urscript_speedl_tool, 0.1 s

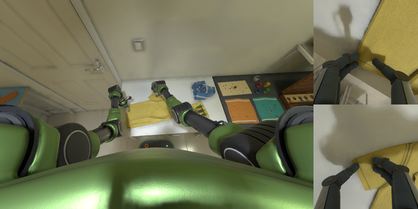R -8 926 537, 1 100 -1, 53 -1 -85, 30, tips 0 -24 145, 12 24 147, -12 23 147. L -287 926 376, -2 100 1, 61 2 -79, 30, tips 0 24 145, 12 -23 147, -12 -24 147. Base. Head 0 66. Camera 1725, 0 91 41, 100 0 0

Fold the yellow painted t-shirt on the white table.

speedl(in_tool([-0.001, 0.008, 0.000, -0.05, 0.00, 0.00]), a=5) # right
rq_move(212) # right
set_thumb([0.000, 0.000, 0.000]) # right
set_index([0.000, 0.000, 0.000]) # right
set_middle([0.000, 0.000, 0.000]) # right
speedl(in_tool([-0.002, 0.011, 0.000, 0.00, 0.00, 0.00]), a=5) # left
rq_move(214) # left
set_thumb([0.000, -0.010, 0.000]) # left
set_index([0.000, 0.000, 0.000]) # left
set_middle([0.000, 0.000, 0.000]) # left
set_base([0.000, 0.000, 0.00])
set_head([0.00, 0.00])
